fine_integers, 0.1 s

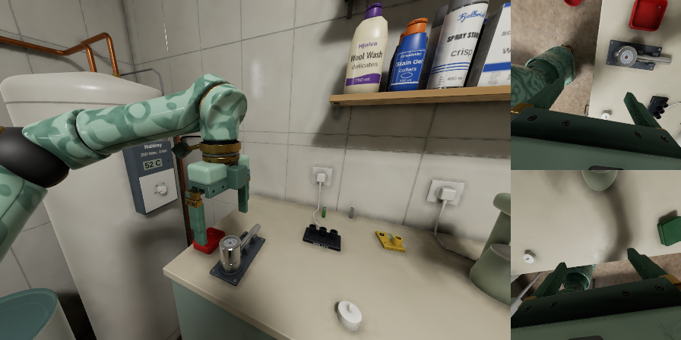R 546 -356 225, 0 0 -100, 0 -100 0, 110. L 450 199 221, 0 0 -100, 99 -17 0, 110. Base. Head 22 16. Camera 202 34 408, 89 36 -28, 38 -93 0
54573,-35586,22475,-31406,1,13,11000,44984,19920,22124,-24017,-20242,-100,11000,0,0,0,3859,2854

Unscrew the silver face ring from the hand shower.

54583,-35504,22487,-31413,-2,12,11000,44992,19993,22094,-24020,-20245,-90,11000,1818,4107,-187,3859,2854
